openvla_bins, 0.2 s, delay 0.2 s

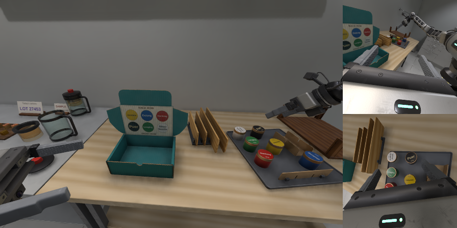R 424 2 505, -37 42 83, 90 -4 43, 110. L -184 92 229, 92 -13 38, 40 40 -83, 110. Base. Camera 417, 0 -87 -49

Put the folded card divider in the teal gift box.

155 131 127 125 150 128 255 128 128 128 128 128 128 255 128 128 128
